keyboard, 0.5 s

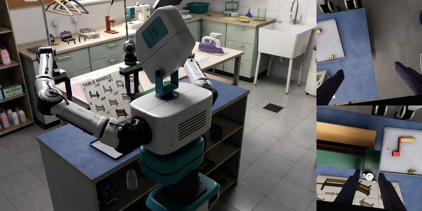R -158 694 1593, 0 100 -1, -70 0 -71, 46. L -487 633 1301, 0 100 0, -70 0 -71, 128. Base. Camera 922, -1 44 90, 100 2 0

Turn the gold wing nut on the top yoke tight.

R> x36
